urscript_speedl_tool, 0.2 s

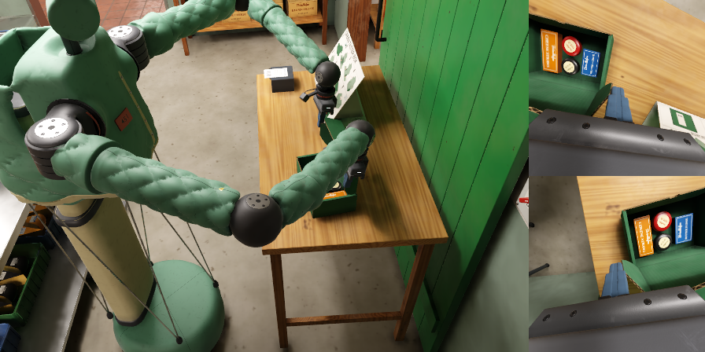R 195 1063 1019, -12 99 1, -16 -3 99, 0. L 137 1063 1339, -11 99 -6, -18 4 98, 0. Base. Camera 1263, -5 70 71, 100 7 0

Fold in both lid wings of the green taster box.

speedl(in_tool([0.011, 0.090, 0.013, -0.37, 1.29, 0.11]), a=5) # right
rq_move(255) # right
speedl(in_tool([0.011, -0.086, 0.013, 0.38, 1.26, -0.15]), a=5) # left
rq_move(255) # left
set_base([0.000, 0.000, 0.00])
